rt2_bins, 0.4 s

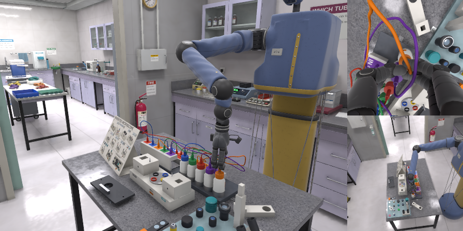R 796 -19 166, 0 0 -100, 96 29 0, 0, tips 0 -8 155, 15 3 159, -15 2 159. Base. Camera 1669 499 690, -71 -65 -27, -68 74 -1

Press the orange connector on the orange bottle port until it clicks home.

0 129 128 133 128 128 128 254 128 129 127 128 127 127 128 127 127 128 128 128
